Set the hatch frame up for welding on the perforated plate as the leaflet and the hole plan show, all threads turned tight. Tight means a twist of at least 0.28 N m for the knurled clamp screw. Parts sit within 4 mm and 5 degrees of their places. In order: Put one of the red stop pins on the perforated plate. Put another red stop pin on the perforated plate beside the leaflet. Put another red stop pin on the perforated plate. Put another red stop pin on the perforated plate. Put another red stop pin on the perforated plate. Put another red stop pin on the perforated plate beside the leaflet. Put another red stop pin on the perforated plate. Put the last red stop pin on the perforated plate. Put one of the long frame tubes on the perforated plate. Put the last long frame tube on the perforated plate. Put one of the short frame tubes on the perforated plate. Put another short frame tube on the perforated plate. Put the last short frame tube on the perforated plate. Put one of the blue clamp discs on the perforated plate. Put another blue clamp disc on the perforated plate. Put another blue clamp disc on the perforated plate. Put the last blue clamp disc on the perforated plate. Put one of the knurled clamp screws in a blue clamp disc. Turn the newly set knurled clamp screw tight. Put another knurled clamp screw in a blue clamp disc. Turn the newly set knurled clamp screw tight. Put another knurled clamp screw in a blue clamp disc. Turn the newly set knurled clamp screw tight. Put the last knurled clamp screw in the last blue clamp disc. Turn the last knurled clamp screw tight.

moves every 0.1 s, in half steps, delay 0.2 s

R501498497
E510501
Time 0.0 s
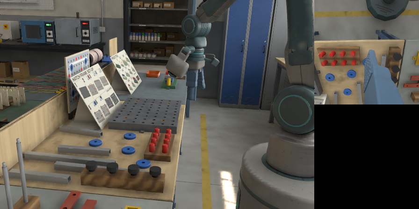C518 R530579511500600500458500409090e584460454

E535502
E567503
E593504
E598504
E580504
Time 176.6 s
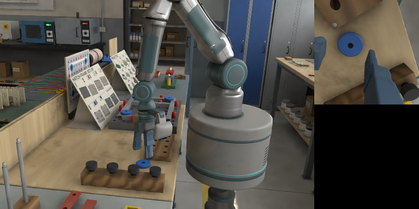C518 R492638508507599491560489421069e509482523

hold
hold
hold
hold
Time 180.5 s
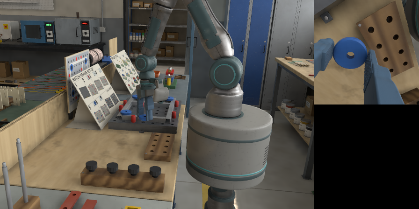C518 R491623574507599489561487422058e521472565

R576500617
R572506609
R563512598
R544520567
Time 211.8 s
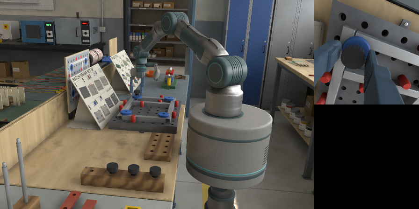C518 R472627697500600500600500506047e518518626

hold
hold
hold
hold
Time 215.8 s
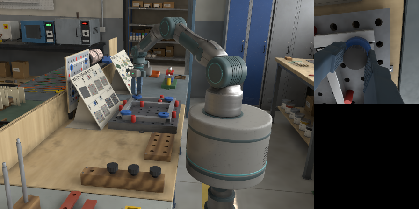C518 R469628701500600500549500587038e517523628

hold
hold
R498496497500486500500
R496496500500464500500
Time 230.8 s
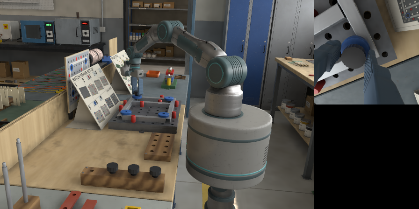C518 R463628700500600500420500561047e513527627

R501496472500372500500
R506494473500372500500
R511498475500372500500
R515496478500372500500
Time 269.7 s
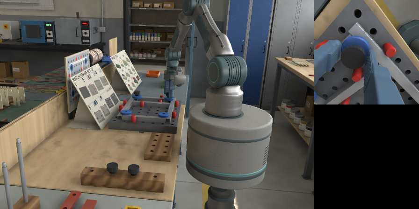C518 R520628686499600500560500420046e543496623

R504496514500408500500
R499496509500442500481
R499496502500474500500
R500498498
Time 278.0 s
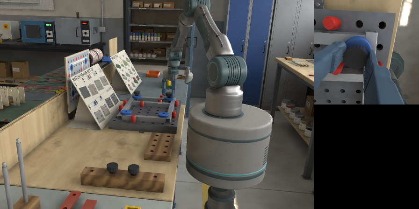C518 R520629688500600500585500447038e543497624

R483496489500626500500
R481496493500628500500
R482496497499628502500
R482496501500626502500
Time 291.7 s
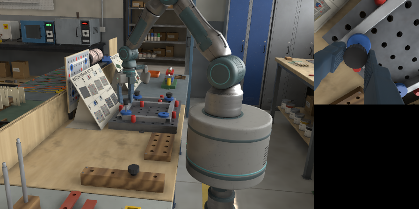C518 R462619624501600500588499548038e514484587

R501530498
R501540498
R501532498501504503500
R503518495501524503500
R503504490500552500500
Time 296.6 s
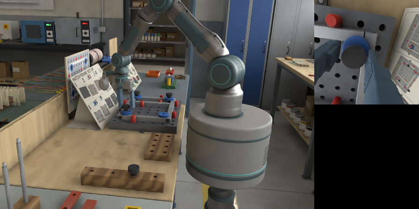C518 R452627622500600500400500505047e505491589

R513496476500372500500
R518496479500372500500
R522498484500372500500
R525498489500372500500
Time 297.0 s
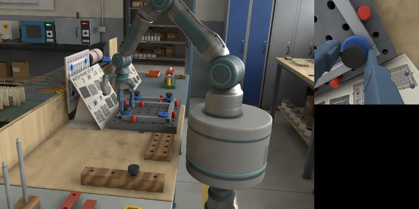C518 R454627618500600500426500433047e506490587

R525498496500372500500
R525498499500372500500
R524498505500372498500
R525498510500372498500
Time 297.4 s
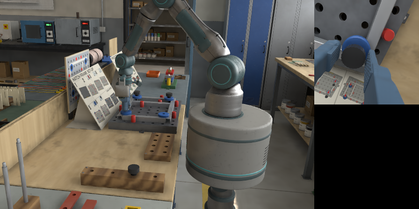C518 R459627617499600500516500401047e508487586

R521498513500372500500
R517498517500372500500
R513496520501372499500
R507498524502372499500
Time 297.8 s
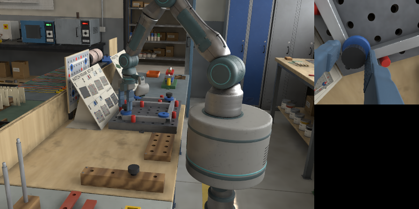C518 R462627619499600500587500450047e510487588

R501498523500376500500
R495498516500396500500
R493498509502422500480
R495498503502458501500
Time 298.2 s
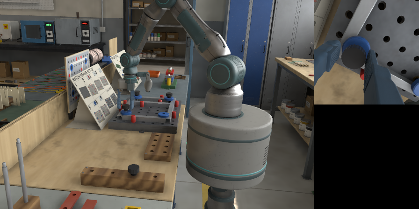C518 R463627624500600499595500531047e511488590

hold
hold
hold
R501496498499500502500
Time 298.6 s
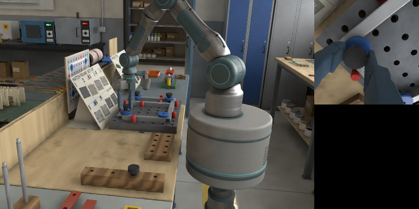C518 R462628624500600500588500548038e510488590

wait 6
R501494498
hold
hold
R503494495499524502500
R505494491499554502500
R505494485499588502500
R502494482499612502500
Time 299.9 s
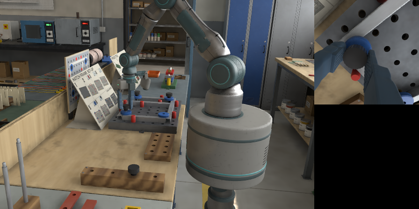C518 R462628624500600500592500539038e510488590

R500494480500626502500
R495494480500628502500
R491494482501628502500
R487494484499628503500
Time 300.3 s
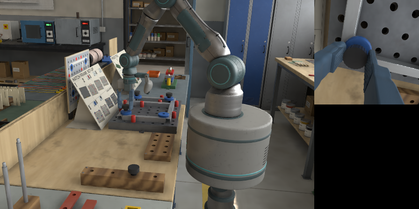C518 R462628620500600500593500464038e510487588

R484494487500628503500
R482494491499628502500
R482494496499628502500
R482494500500628502500
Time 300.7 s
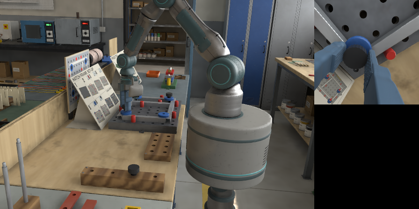C518 R460628618500600500541500409038e509487587

R482494506500628502500
R484494510500630502500
R487494513501630502500
R490494516501628502500
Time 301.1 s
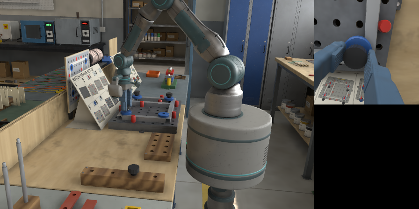C518 R455628618500600500446500416038e506489587

R495494519502628501500
R500494520502628501500
R504494519502628500500
R508494520502628500500
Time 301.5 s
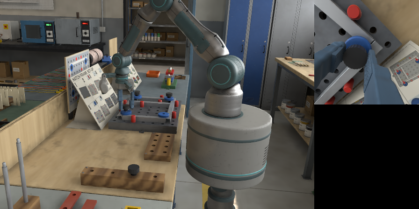C518 R453628622499600499400499490038e506491589

R512494518502628500500
R516494514502628499500
R519494511502628499500
R521494509500624497500
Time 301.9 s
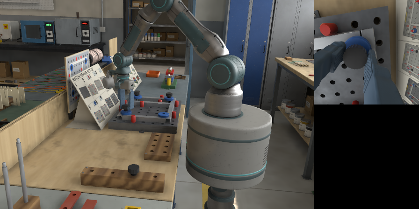C518 R454628625499600500422499563038e507491590

R518494504499604497500
R514494501500576498500
R508494501500542500500
hold
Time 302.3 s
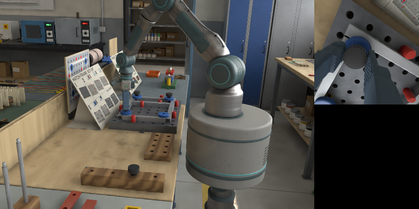C518 R457628627499600500494500600038e508490592

hold
hold
R502494502500500500510
R502494502500500500508
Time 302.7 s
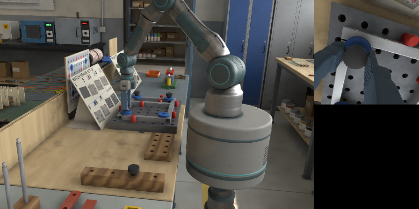C518 R458628627499600500513500599038e509490591

hold
hold
R498500498500486500500
R494498499500462500500
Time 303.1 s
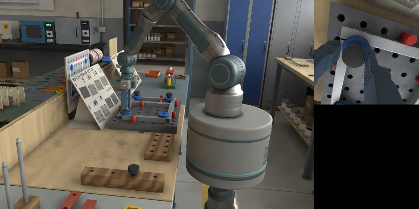C518 R459627628499600500513500599047e509490592

R488498497500430500500
R482498494500398500500
R481498490500380500500
R481496486500372500500
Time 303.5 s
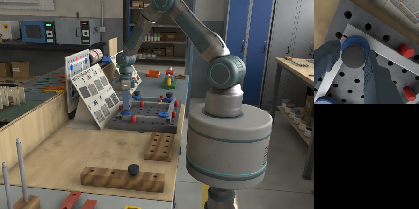C518 R457628627499600500480500598047e508490592

R486496480500372500500
R489498476500372500500
R495498475500372500500
R499498475501372502500
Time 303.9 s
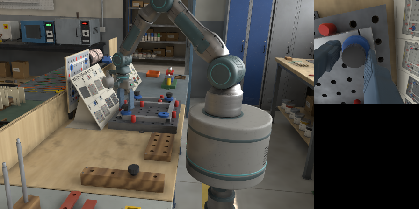C518 R453627624500600500407500537047e506491590

R504498475500372502500
R510498477500372500500
R515496477498372499500
R520496481498372499500
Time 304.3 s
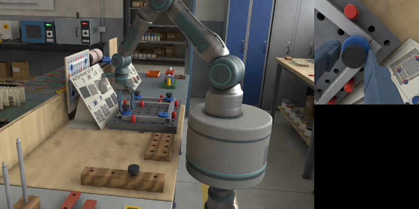C518 R453628619499600501413500451047e506490587

R523498486500372500500
R526498492500372500500
R524498496500372500500
R525496502500372500500
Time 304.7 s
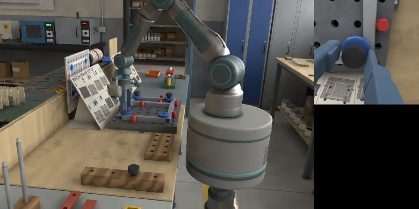C518 R456628617499600500473500404047e507488586

R524498507500372500500
R523498513500372500500
R518498517501372498500
R515498519501372499500
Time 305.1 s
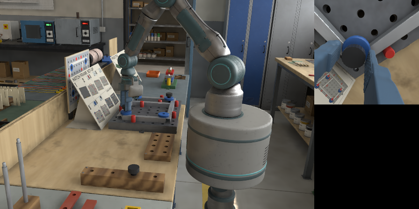C518 R461628618499600500566500425047e510487587

R510498520502372499500
R505498522500372500500
R498496521500384500500
R493498514500408500500
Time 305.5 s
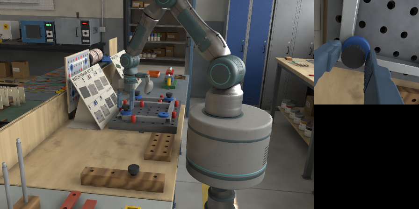C518 R463628622500600500600500504047e511487589

R494498507502442500481
R497498501502474501500
hold
R502496496500500500500
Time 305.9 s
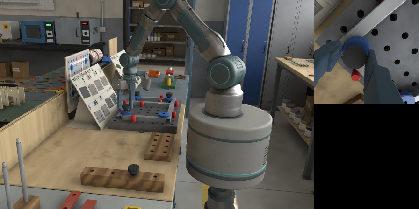C518 R462628625500600500588500548038e510488590

hold
hold
R506496494500524500500
R506496490500554500500
R506496483500590500500
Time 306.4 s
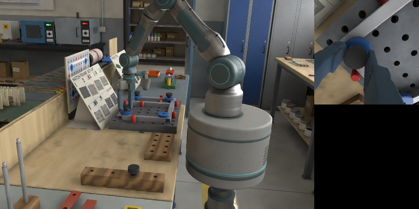C518 R462628625500600500588500548038e510488590

R503496480500612500500
R500496478500626500500
R495496478500628500500
R491496480500628500500
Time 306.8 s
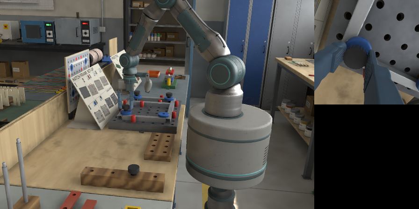C518 R463628622500600500600500496038e510487589

R486496482499628503500
R484496487500628503500
R482496491499628502500
R480496495499628502500
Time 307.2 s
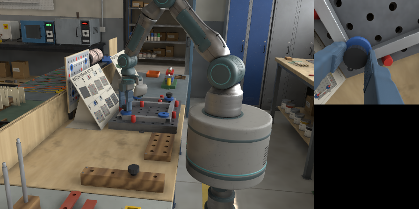C518 R461628618500600501560500420038e509487587

R480496500500628502500
R482496504500628502500
R483496508500628502500
R487496513501628502500
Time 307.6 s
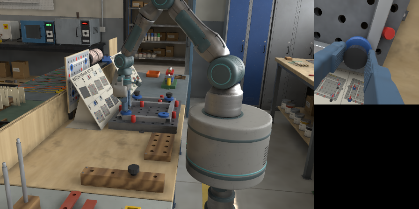C518 R456628617501600500465500406038e507489587

R490496516501628502500
R492496519502628501500
R497496521502628501500
R504496521502628500500
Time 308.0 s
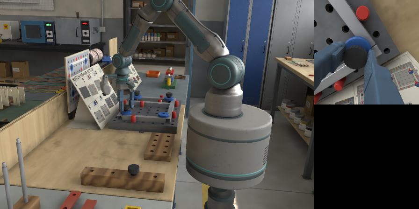C518 R453628620500600499405500468038e506491588

R508496520502628500500
R513496520502628500500
R517496516502628499500
R520496512502628499500
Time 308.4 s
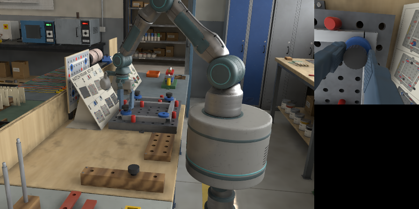C518 R454628624499600499416499554038e507491591

R521496509501624498500
R520496505501602498500
R516496502500576498500
R510496501500542498500
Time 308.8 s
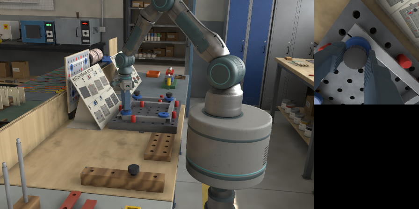C518 R457628627499600500487500599038e508490592

R506496502
hold
hold
R502496502500498500510
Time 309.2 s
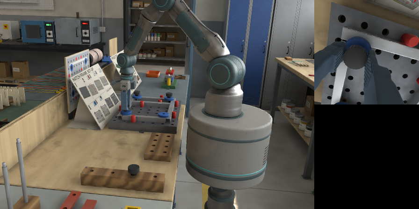C518 R458628627499600500513500599038e508490592

R502496502500498500509
hold
hold
hold
hold
